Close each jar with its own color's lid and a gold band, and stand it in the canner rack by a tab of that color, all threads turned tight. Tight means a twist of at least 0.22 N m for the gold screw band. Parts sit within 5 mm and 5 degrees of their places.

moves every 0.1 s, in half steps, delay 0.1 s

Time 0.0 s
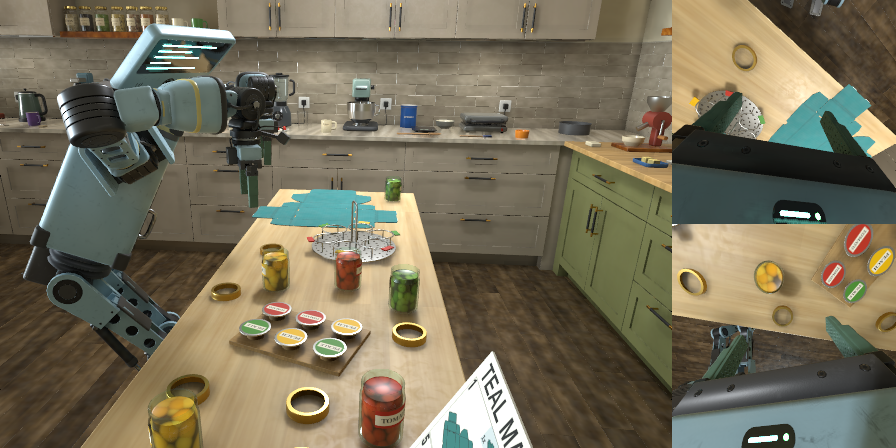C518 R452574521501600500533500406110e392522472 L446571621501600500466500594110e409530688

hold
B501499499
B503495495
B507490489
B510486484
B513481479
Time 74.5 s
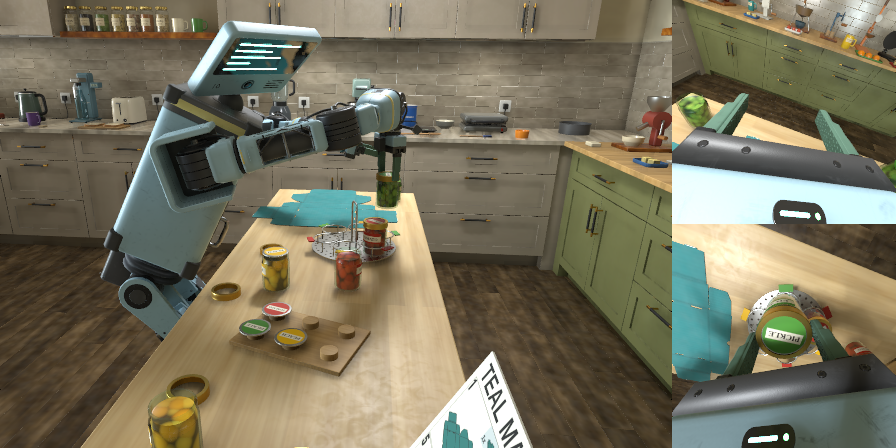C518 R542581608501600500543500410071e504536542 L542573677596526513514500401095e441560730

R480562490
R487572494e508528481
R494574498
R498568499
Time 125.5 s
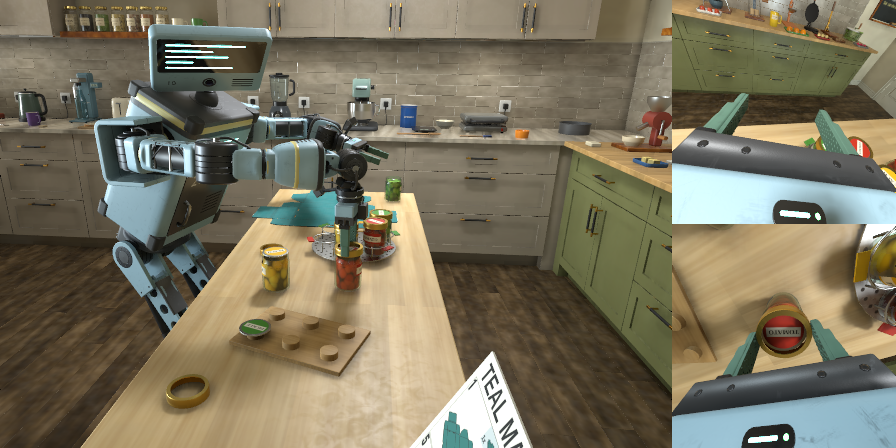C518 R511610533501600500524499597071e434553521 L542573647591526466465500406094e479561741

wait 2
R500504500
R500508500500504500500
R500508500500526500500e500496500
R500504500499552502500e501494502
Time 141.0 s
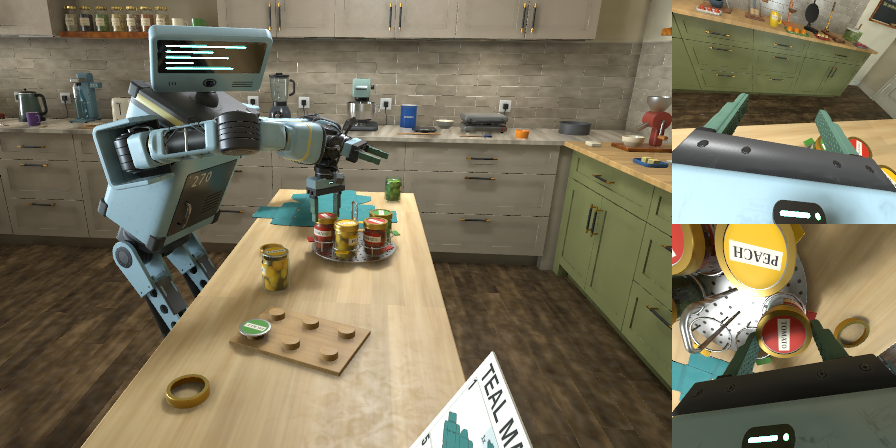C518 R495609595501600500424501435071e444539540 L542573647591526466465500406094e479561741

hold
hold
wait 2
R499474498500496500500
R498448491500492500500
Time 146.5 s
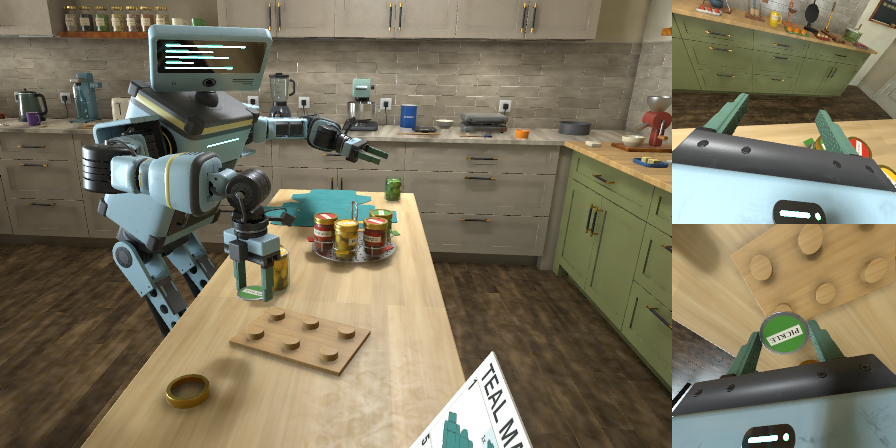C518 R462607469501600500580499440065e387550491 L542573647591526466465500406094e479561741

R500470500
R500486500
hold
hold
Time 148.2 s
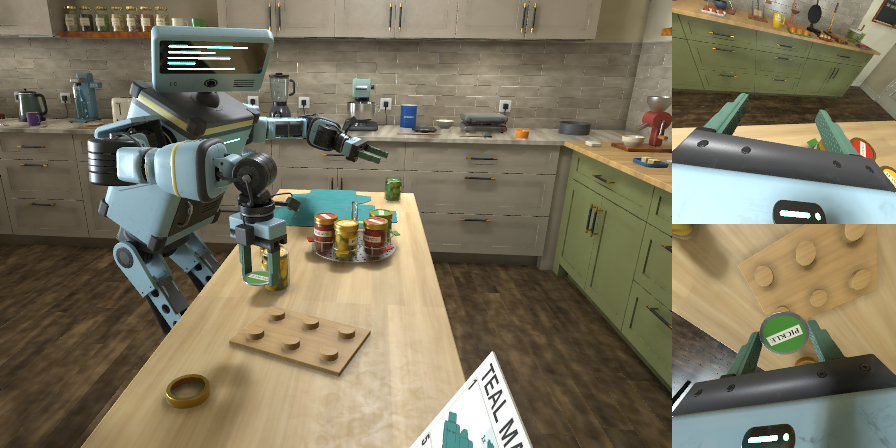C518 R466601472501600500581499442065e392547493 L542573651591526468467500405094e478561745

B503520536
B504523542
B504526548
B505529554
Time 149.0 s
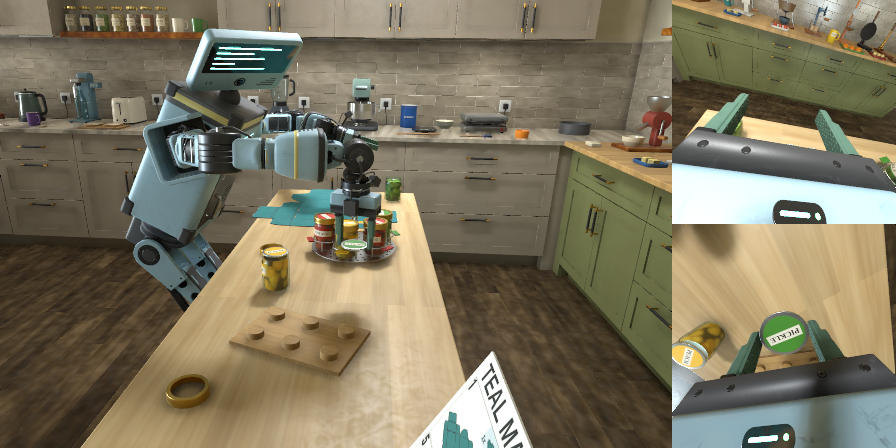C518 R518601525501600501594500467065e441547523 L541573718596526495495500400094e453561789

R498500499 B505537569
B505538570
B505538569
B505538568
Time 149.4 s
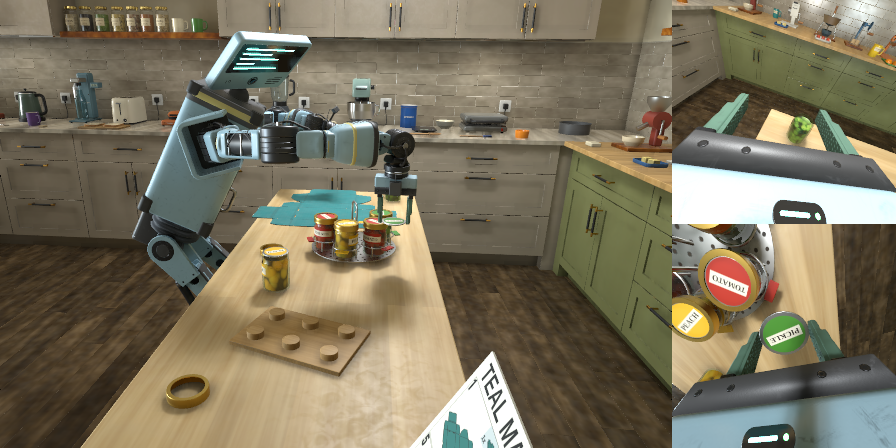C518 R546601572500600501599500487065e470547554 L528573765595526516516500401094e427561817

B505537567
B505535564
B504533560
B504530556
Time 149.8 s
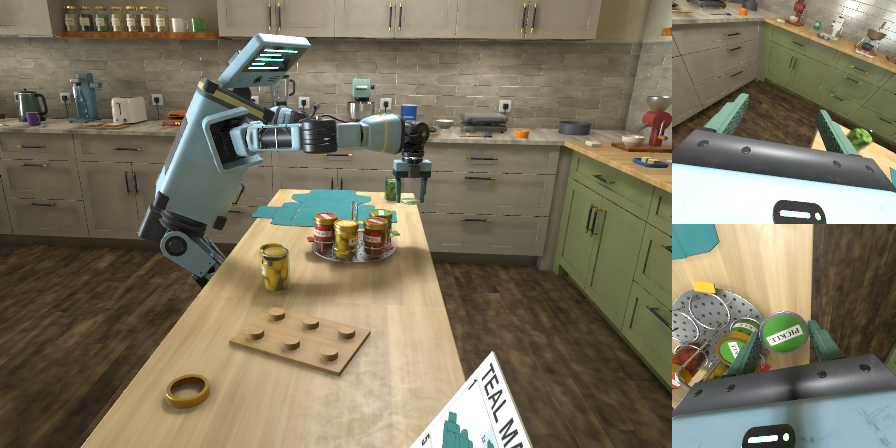C518 R562601622500600501600500508065e492547590 L505573809590526535536500407094e396561838

B504527552
B504525546
B504522540
B503518533
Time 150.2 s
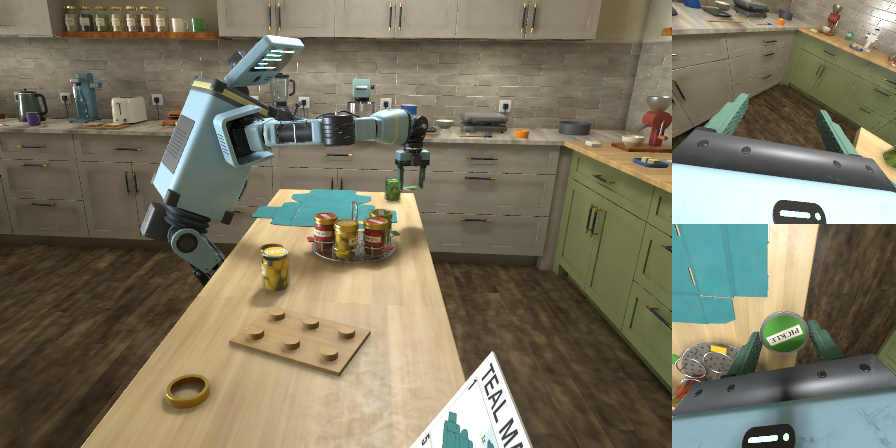C518 R568601664500600501597499524065e504547620 L482573838583526549551500414094e369561849

B503514527
B502511520
B501507512
hold
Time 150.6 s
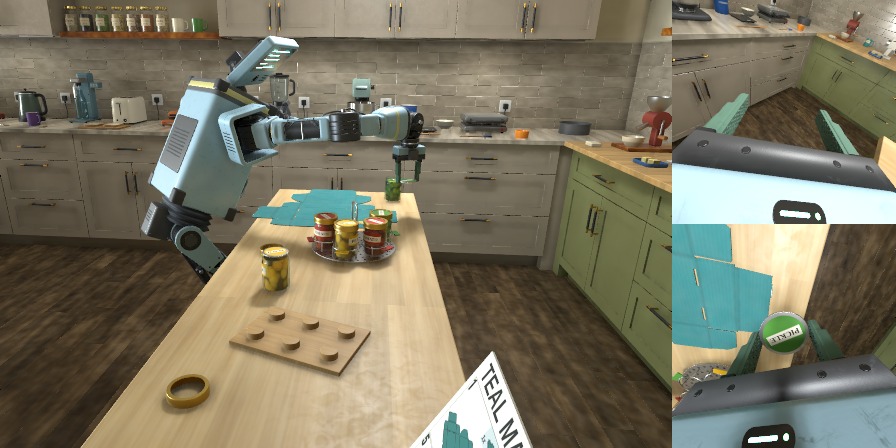C518 R568601684500600501595499532065e509547637 L468573851579526555557499418094e354561854

hold
hold
hold
hold
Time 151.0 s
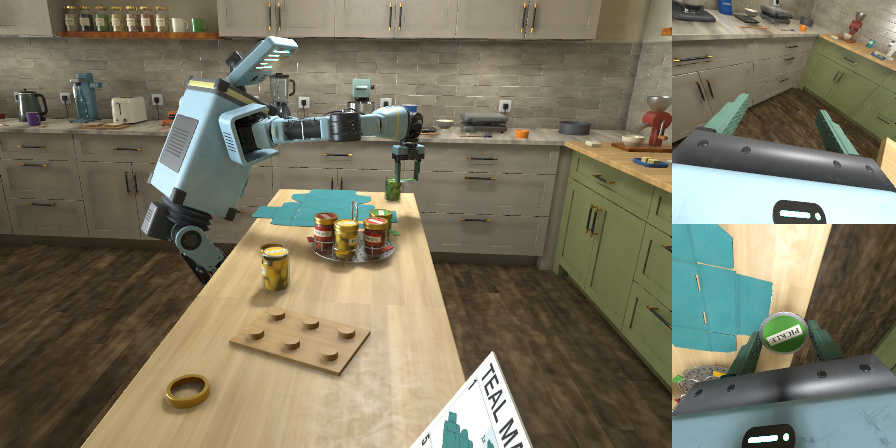C518 R568601687500600501594499533065e509547638 L466573853578526556558500419094e353561854

hold
hold
hold
R497482512500494500500
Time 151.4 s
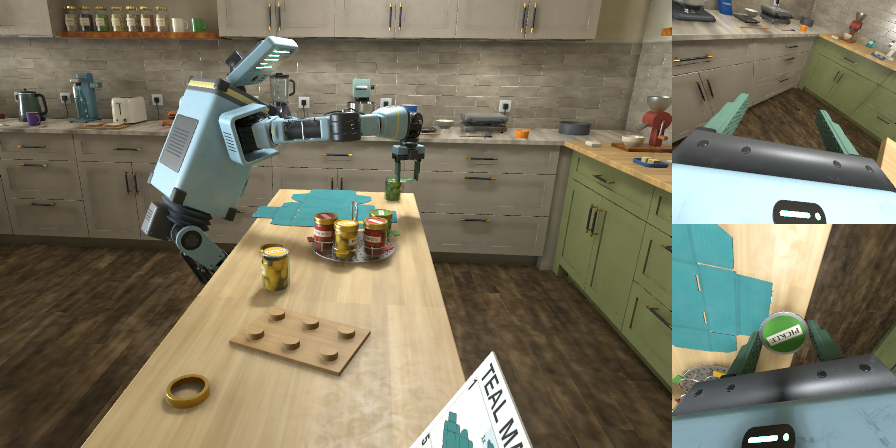C518 R568601688500600501594499533065e509547638 L466573853578526556558500419094e353561854

R493464531500486500500
R485464564500470500500
R479478594500456500500
R473490611500450500500e515488569
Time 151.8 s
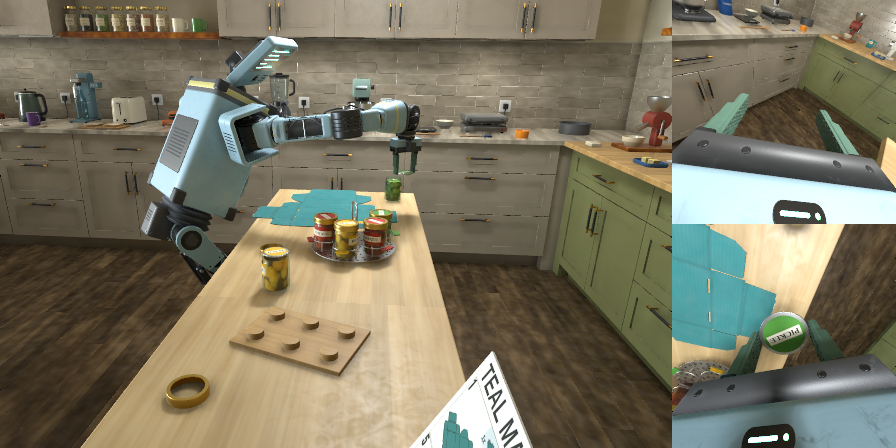C518 R566595698500600501588499548065e510545642 L466573853578526556559500419094e353561854

R472494615500448500500e517488578
R472498615500448500500e512492581
R473502613500448500500e508496586
R475502605500452500500
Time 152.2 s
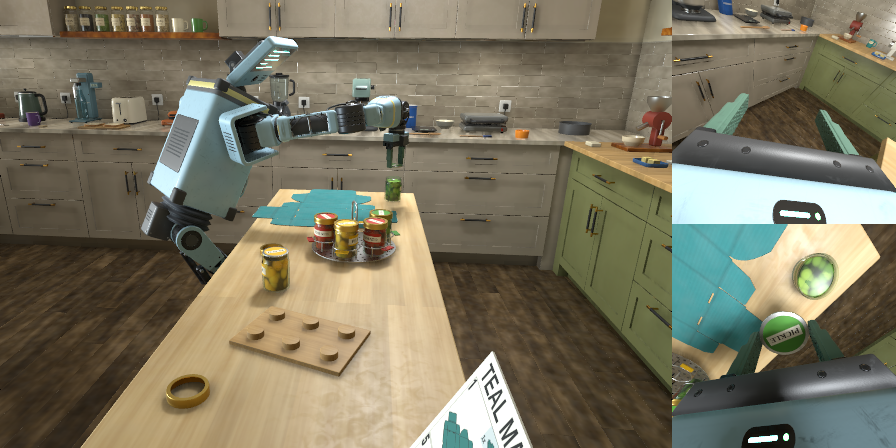C518 R560594723500600501562500578065e513542659 L466573853578526556559500419094e353561854

R479502592501458498500
R486504563501472498500
R492504535502486501500
R498502514
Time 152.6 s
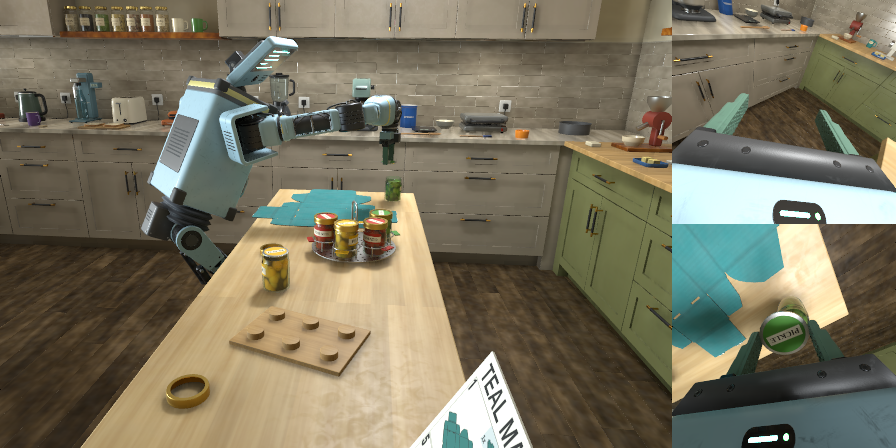C518 R556595740501600500539499592065e513543675 L466573854578526556559500419094e353561854

R499502504
hold
hold
hold
R516516496
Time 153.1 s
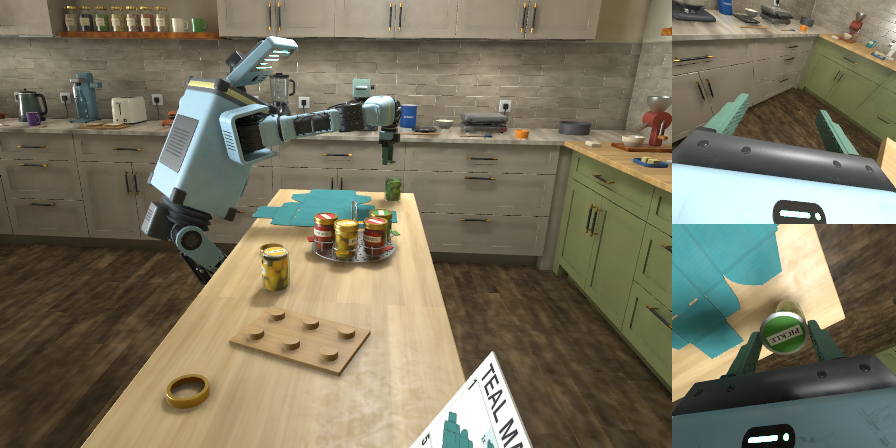C518 R555595741500600501538499592065e513543676 L466573853578526556558500419094e353561854

R529534494
R531550495
R526556497
R515548498e501518511
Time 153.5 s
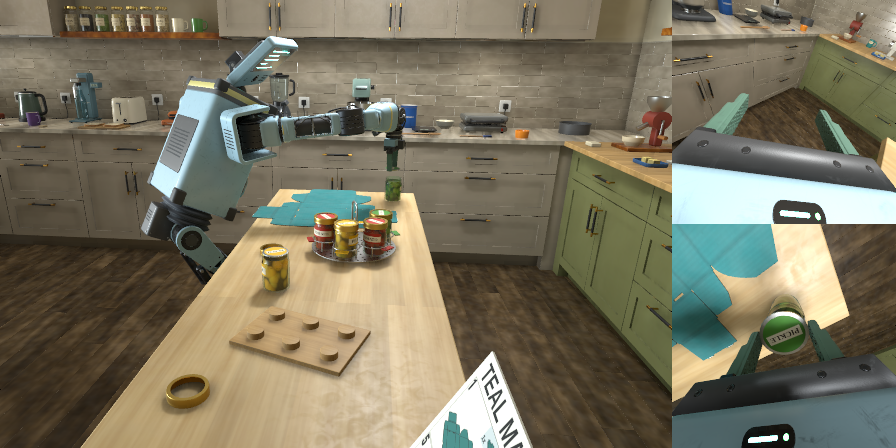C518 R561603740500600501538499592065e514547679 L466573853578526556559500419094e353561854

R504532499
R500520500
R500516500498500499515
hold
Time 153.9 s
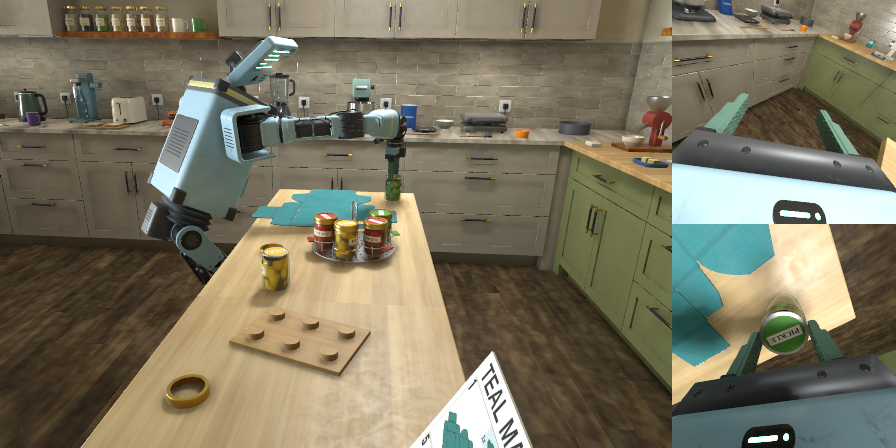C518 R562610740500600501538499592065e514551680 L466573853578526556559500419094e353561854

R500504500
hold
hold
R500500500
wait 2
R500480500
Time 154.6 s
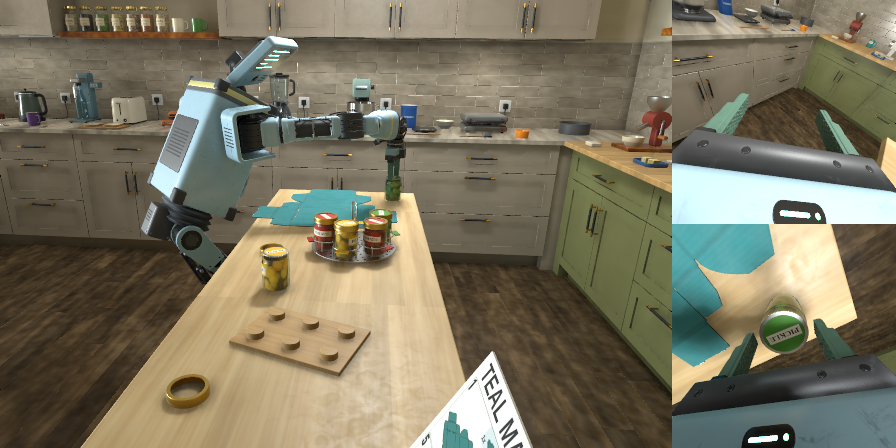C518 R562611740500600500538500592080e514551680 L466573853578526556558500419094e353561854

R500462500
R500462500
R500474500
hold
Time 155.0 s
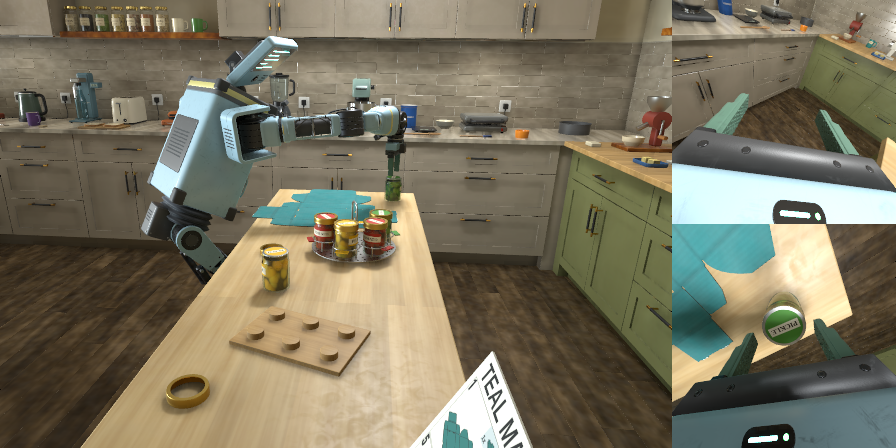C518 R562605740500600500538500592080e514549680 L466573853578526556558500419094e353561854

hold
R500500500
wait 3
B500499499
B500497496
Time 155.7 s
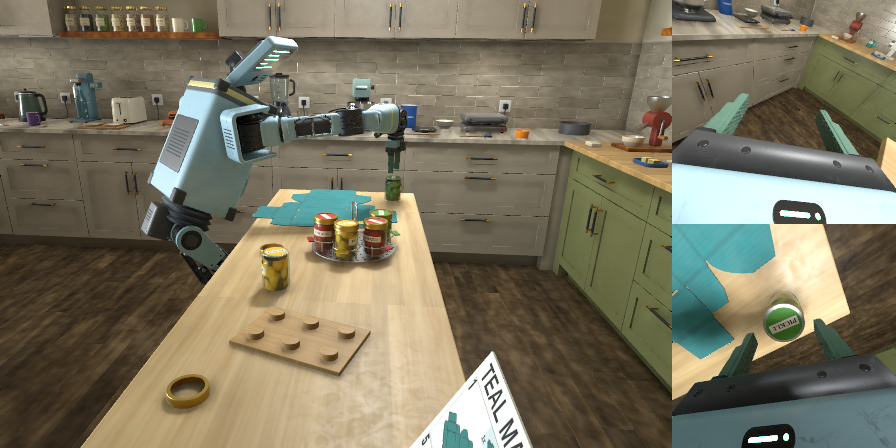C518 R562603740500600500538500592080e513548680 L466573853578526556558500419094e353561854

B500495491
B500492486
B500488481
B500485476
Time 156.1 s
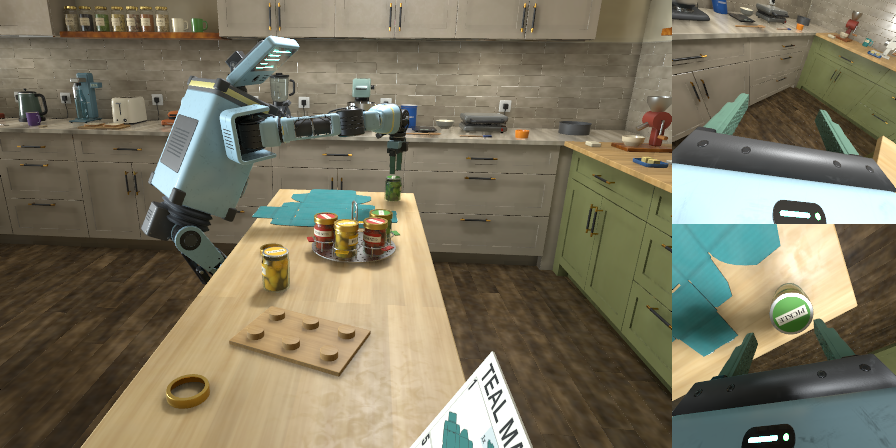C518 R564603734500600500541500591080e514548675 L471573850580526554556500417094e358561853

R501502498502500501500 B500483472
B500481468
B500479464
B500476459
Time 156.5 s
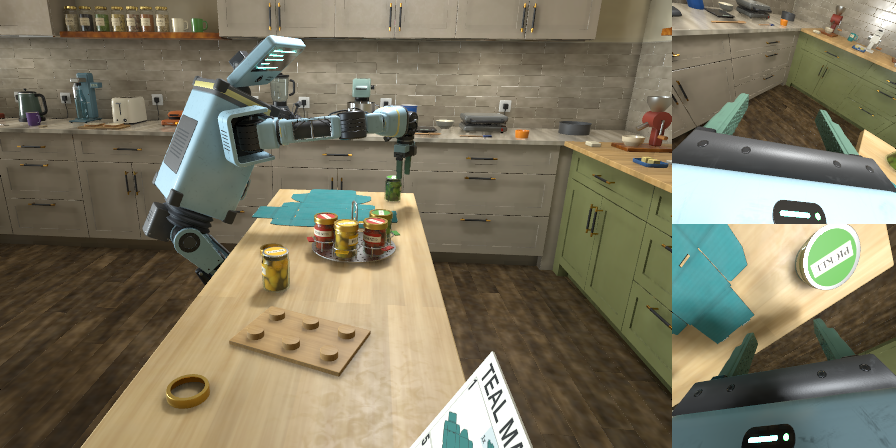C518 R569603713500600501548499588080e515548658 L486573835584526547549500413094e374561849

R501500498 B500473455
B500471452
B500470450
B500468447
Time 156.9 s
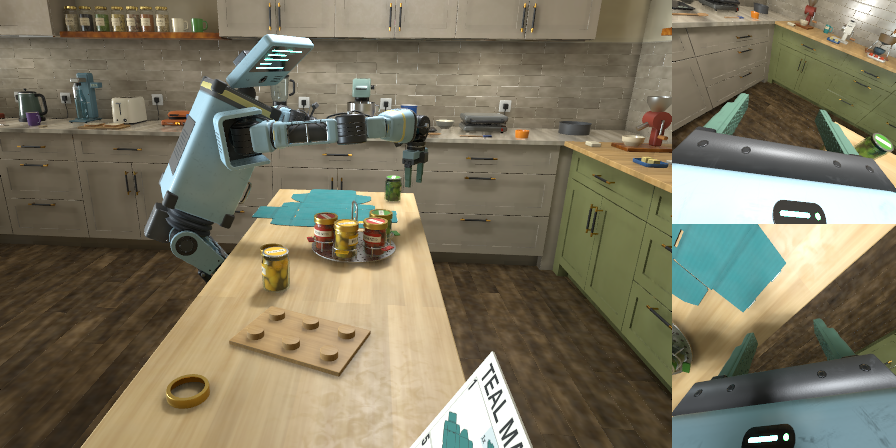C518 R574603683500600501558499581080e513548631 L506573814589526537539500408094e399561839

B499467444
B499465441
B499464439
B499463438
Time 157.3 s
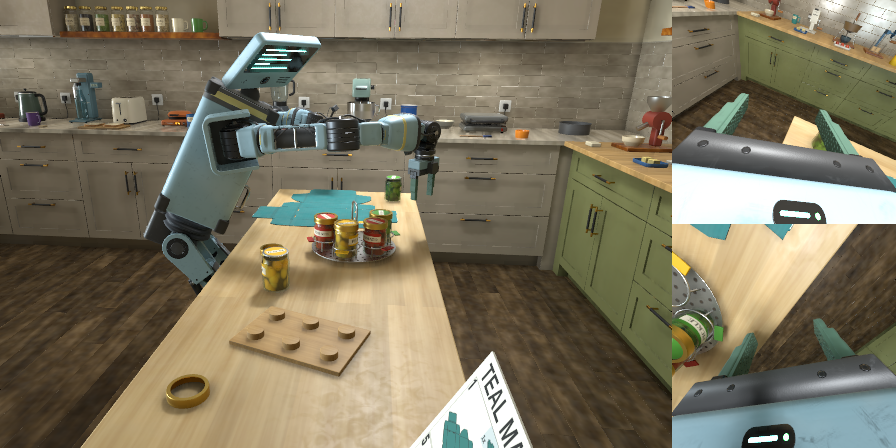C518 R574603633501600501572499569080e505548597 L532573775595526520521500402094e429561822

B499462436
B499461435
B499461435
B499461435
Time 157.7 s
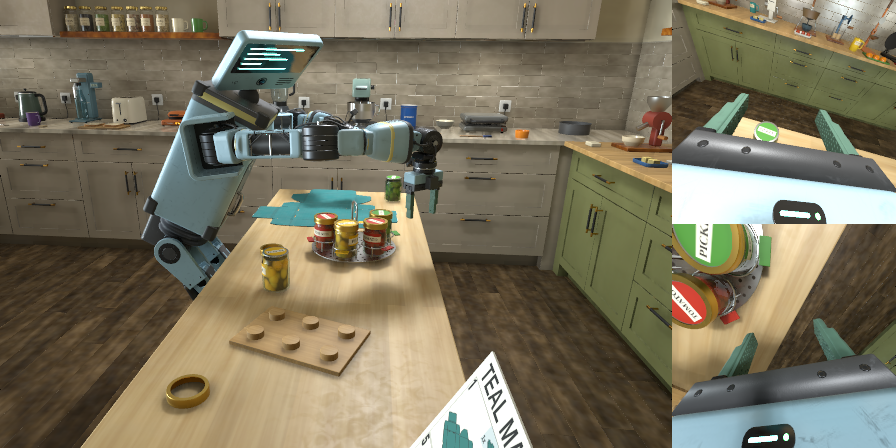C518 R564603582501600501584499554080e489548561 L550573730597526501501500400094e458561796

B499461435
B499461435
B499462436
B499463437
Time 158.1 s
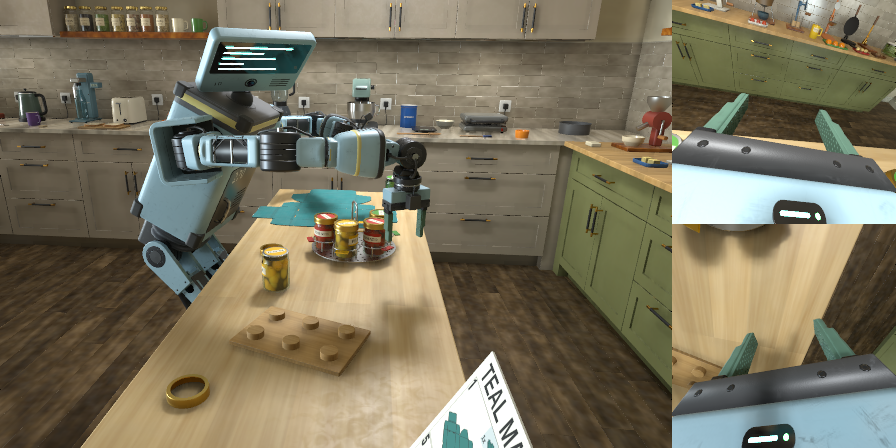C518 R543603534501600501593499536080e466548528 L560573681595526482481500402094e483561764

B499464439
B500464441
B500466443
B499468445
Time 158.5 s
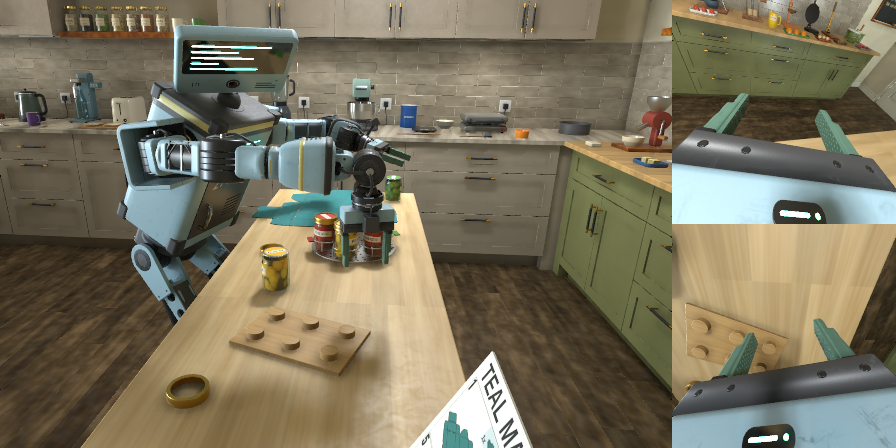C518 R519603497501600501598499520080e439548502 L560573640590526466465500406094e500561731

B499469448
B500471452
B500473455
B500475459
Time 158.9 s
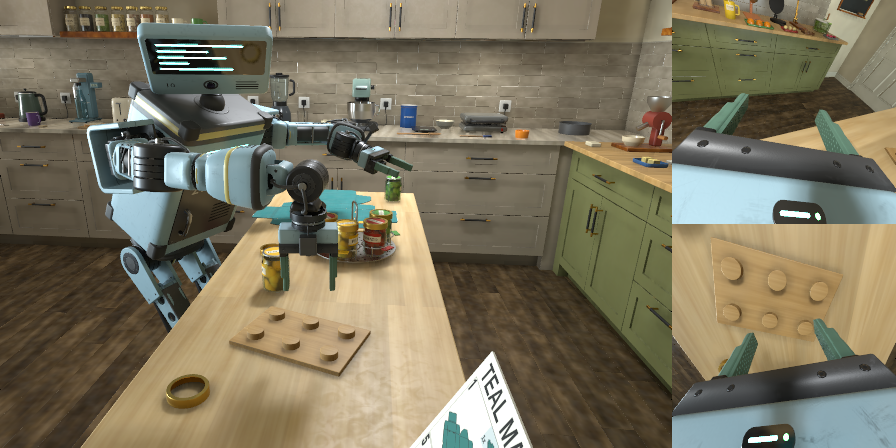C518 R486603463501600500600499501080e412548484 L552573595583526450449500414094e509561700

B500478463
B500480467
B500483471
B500485475
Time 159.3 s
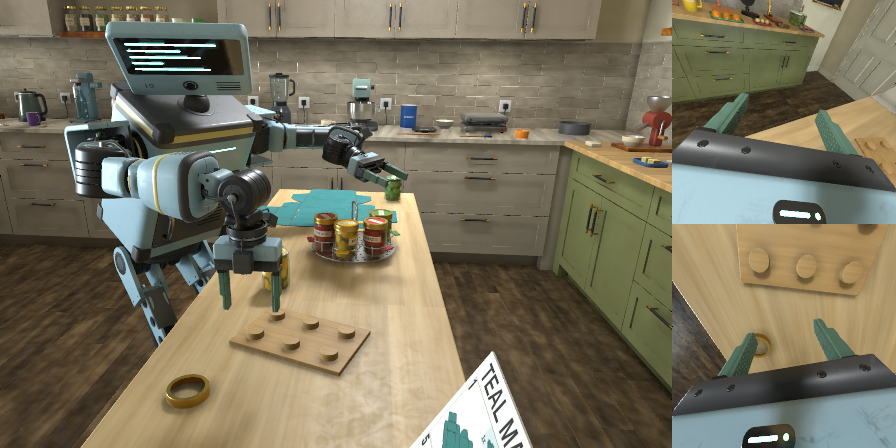C518 R462603444501600500599499490080e390548473 L543573568576526441439500421094e512561677

B500488480
B501491485
B501494489
B500497494
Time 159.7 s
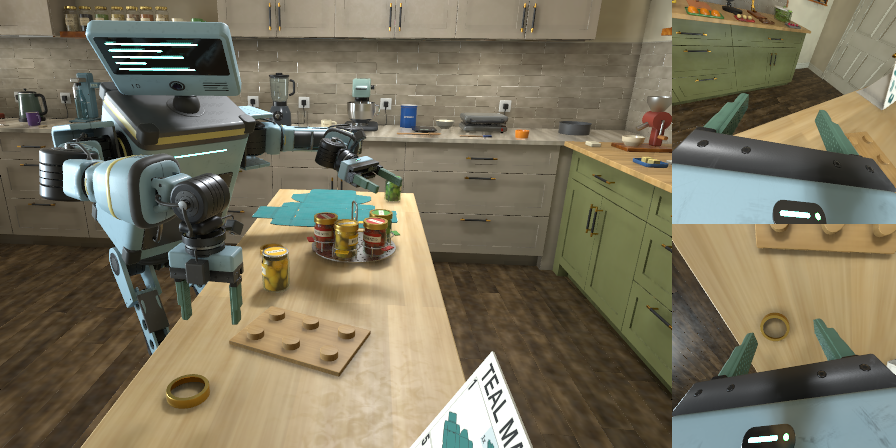C518 R448603435501600500599499483080e378548469 L537573553572526436434500425094e513561664

hold
hold
hold
hold
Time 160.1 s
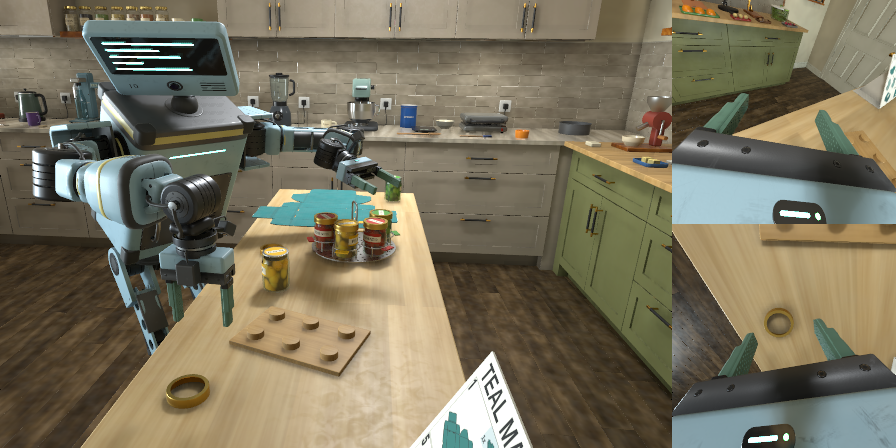C518 R446603434501600500598499482080e377548468 L536573551572526435433500426094e513561662

hold
hold
hold
R491522483500488500507
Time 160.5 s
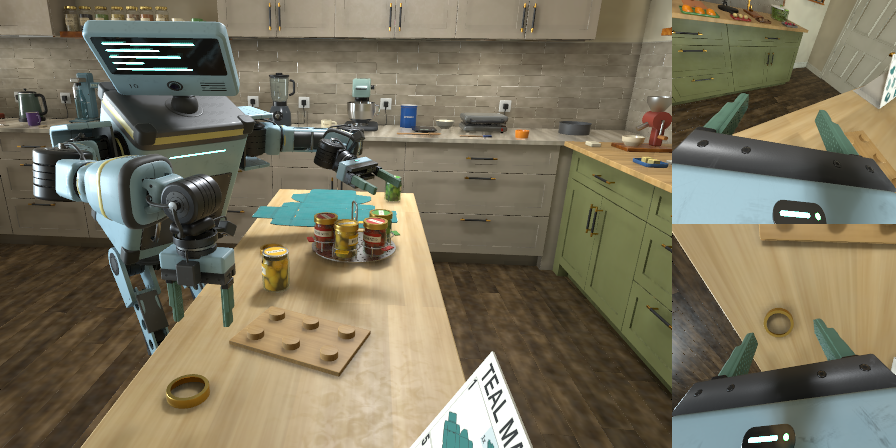C518 R446603433501600500598499482080e377548468 L536573551572526435433500426094e513561662

R482546463500472500500
R480566463500452500500
R487572473500438500500
R494560486498452499500
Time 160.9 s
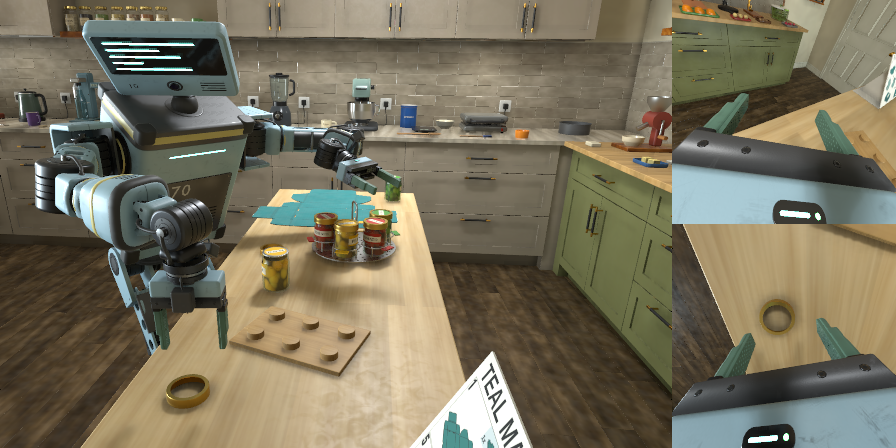C518 R443612428501600500600499503087e377553468 L536573551572526435433500426094e513561662

R499540496498476499500
R500520500
R500506500500498500500
hold
